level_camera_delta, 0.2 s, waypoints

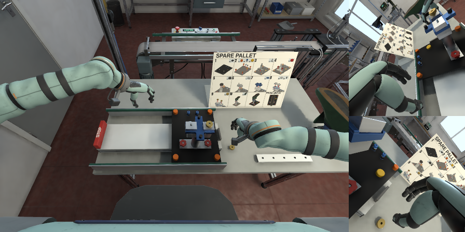R 252 564 301, 0 100 0, 2 0 100, 37, tips 13 15 104, 20 64 105, 5 64 105. L -120 468 386, 0 100 0, -87 0 -50, 46, tips 13 -10 105, 20 -68 106, 5 -69 105. Base. Head 0 54. Camera 718, 0 82 57, 100 0 0

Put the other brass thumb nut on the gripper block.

R517552501500498501500t500500500 L500500500500500500501t500500500i500500500m500500500 B500500500
